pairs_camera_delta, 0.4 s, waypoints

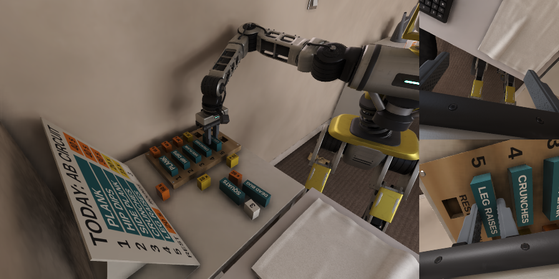R 8 -2 778, 0 80 60, -77 38 -51, 23. L 437 103 215, 0 80 60, -84 -33 44, 110. Base. Camera 521, 0 -80 -60

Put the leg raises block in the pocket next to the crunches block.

R: position x=+0 y=+8 z=+6 rotation rx=-0.1 ry=+0.4 rz=+0.0 grip=-23 | L: position x=+0 y=+0 z=+0 | base forward=+0 left=+0 turn_left=+0.0
